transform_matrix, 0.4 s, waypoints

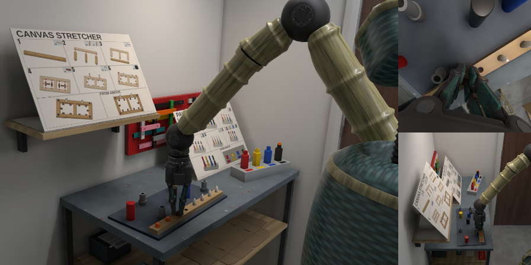R 653 38 844, -1 0 -100, -60 -80 1, 11. Base. Camera -167 715 1368, 71 -65 -25, -66 -75 5
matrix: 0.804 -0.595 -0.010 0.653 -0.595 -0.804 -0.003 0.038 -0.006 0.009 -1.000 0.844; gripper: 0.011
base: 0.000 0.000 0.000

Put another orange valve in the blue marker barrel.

matrix: 0.804 -0.595 -0.009 0.654 -0.595 -0.804 -0.004 0.035 -0.005 0.009 -1.000 0.873; gripper: 0.000
